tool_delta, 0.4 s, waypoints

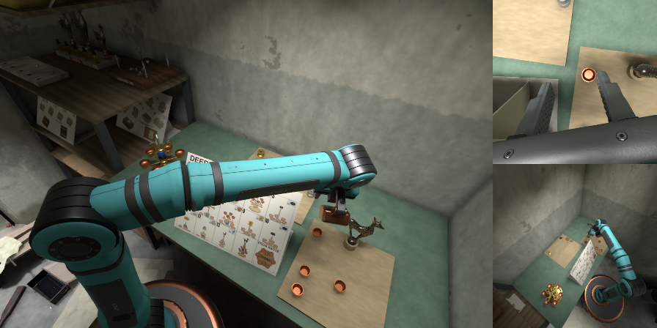R 267 571 480, 7 92 37, 98 1 -21, 49. Camera 805, 2 67 74, 100 -2 0

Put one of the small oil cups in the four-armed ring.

R435518655493503516500
